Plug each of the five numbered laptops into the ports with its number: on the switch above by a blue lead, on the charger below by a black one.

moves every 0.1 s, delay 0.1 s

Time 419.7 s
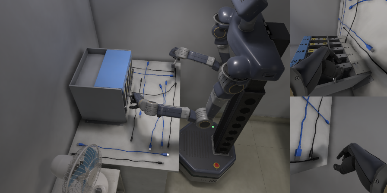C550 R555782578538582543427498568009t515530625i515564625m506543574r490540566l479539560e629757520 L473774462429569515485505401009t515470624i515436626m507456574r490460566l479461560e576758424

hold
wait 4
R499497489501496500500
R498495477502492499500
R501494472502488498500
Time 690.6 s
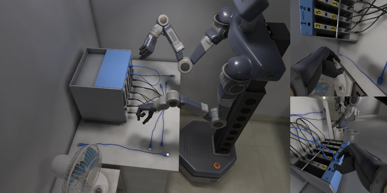C550 R490723520430572502504507400008t515530625i516563625m507543572r490541565l478540558e558738512 L490765425463580452581503442011t515471625i515435625m507457574r490459566l479461559e596760425

R505506510498500498500l501500501e504508522 L514521477501482499500
R503507508498500498500r500499501e504506514 L514522476501482499500
R500509507498500499500e506506511 L513520478501484499500
R497512506498501500500 L511517481501486499500
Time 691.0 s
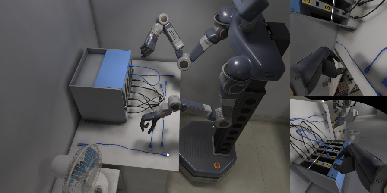C550 R492726525434575499505503400008t515530625i516563625m507543574r490540566l479540559e561743525 L497776413480581445595503469011t515471625i515435625m507457574r490459566l479461559e605760426

R495514505498502501500 L509513486501489500500
R494516503498503501500 L507508490500493500500
R492518501498503502500 L504504495
R491519500498503503500 L502501499500499500500
